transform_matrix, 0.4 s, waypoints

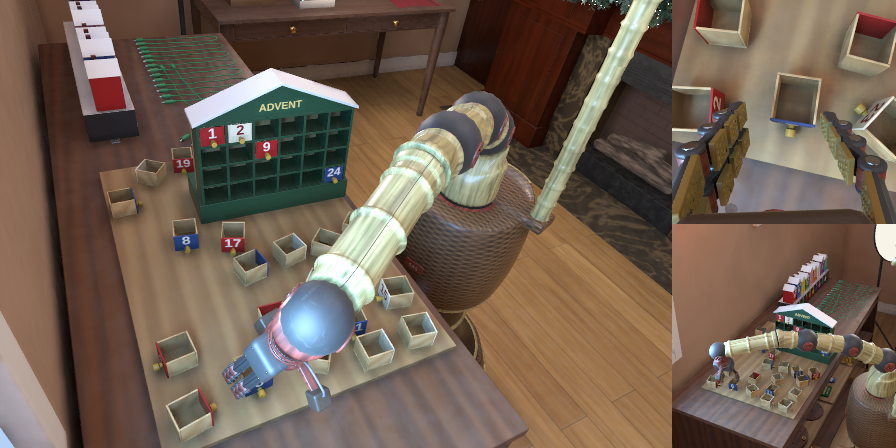R 829 106 99, -3 -42 -90, -100 7 1, 67. Camera 1095 444 778, -58 -48 -65, -70 70 11
matrix: -0.058 -0.998 -0.035 0.829 -0.903 0.068 -0.425 0.106 0.426 0.006 -0.905 0.099; gripper: 0.067

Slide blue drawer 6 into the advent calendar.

matrix: -0.053 -0.998 -0.038 0.819 -0.904 0.064 -0.422 0.097 0.424 0.012 -0.906 0.076
